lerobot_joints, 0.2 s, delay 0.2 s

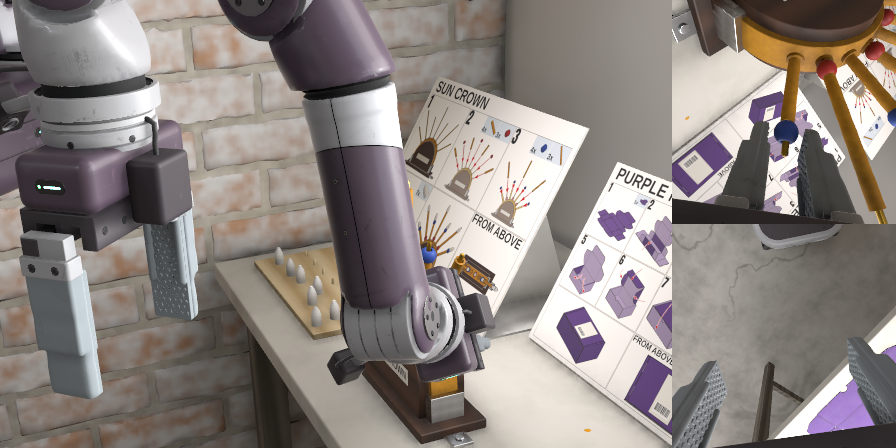R joints -17 20 19 126 0 16 17, 334 -105 1074, 0 0 -100, 0 100 0, 94. L joints -14 74 30 66 106 -65 -76, 440 294 902, 5 89 -45, -39 44 81, 25. Torso joints 873. Base. Camera 653 -516 1317, -37 86 -34, 92 38 -5
{"right_j1.pos": -17.1, "right_j2.pos": 19.5, "right_j3.pos": 18.6, "right_j4.pos": 126.2, "right_j5.pos": 0.0, "right_j6.pos": 15.7, "right_j7.pos": 17.1, "right_grip.pos": 100, "left_j1.pos": -14.3, "left_j2.pos": 74.5, "left_j3.pos": 29.8, "left_j4.pos": 65.8, "left_j5.pos": 105.8, "left_j6.pos": -65.2, "left_j7.pos": -76.3, "left_grip.pos": 27, "t1.pos": 872.6, "forward.pos": 0.0, "left.pos": 0.0, "turn_left.pos": 0.0}

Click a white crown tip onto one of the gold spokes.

{"right_j1.pos": -17.0, "right_j2.pos": 19.5, "right_j3.pos": 18.6, "right_j4.pos": 126.3, "right_j5.pos": 0.0, "right_j6.pos": 15.6, "right_j7.pos": 17.0, "right_grip.pos": 100, "left_j1.pos": -18.3, "left_j2.pos": 72.5, "left_j3.pos": 30.9, "left_j4.pos": 68.2, "left_j5.pos": 109.0, "left_j6.pos": -65.4, "left_j7.pos": -74.5, "left_grip.pos": 26, "t1.pos": 872.6, "forward.pos": 0.0, "left.pos": 0.0, "turn_left.pos": 0.0}
